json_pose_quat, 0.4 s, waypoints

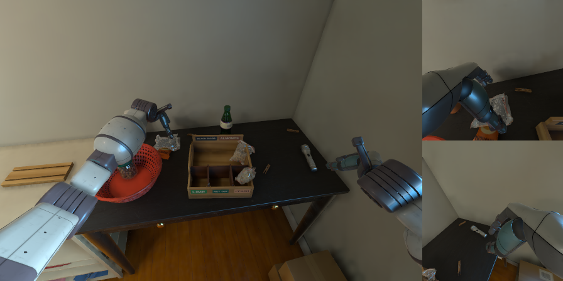R 615 -342 1052, 58 31 -75, 47 -88 0, 22, tips 21 36 153, 30 79 154, 6 79 154. L 919 354 888, 14 -29 -95, -89 -45 1, 115, tips 22 10 153, 30 -126 155, 5 -125 154. Base. Head 8 42. Camera 139 12 1533, 74 10 -67, 14 -99 0
{"right": {"position": [0.615, -0.342, 1.052], "rotation": [0.086, -0.908, -0.227, -0.341], "gripper": 0.022, "thumb": [0.021, 0.036, 0.153], "index": [0.030, 0.079, 0.154], "middle": [0.006, 0.079, 0.154]}, "left": {"position": [0.919, 0.354, 0.888], "rotation": [0.087, 0.842, -0.515, 0.135], "gripper": 0.115, "thumb": [0.022, 0.010, 0.153], "index": [0.030, -0.126, 0.155], "middle": [0.005, -0.125, 0.154]}, "base": [0.000, 0.000, 0.000], "head": [0.140, 0.732]}

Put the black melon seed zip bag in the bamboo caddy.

{"right": {"gripper": 0.023, "index": [0.030, 0.080, 0.155], "middle": [0.006, 0.080, 0.155]}, "left": {"position": [0.923, 0.352, 0.856], "rotation": [0.081, 0.838, -0.524, 0.129], "gripper": 0.119, "thumb": [0.022, 0.014, 0.152], "index": [0.030, -0.130, 0.154], "middle": [0.005, -0.130, 0.154]}}
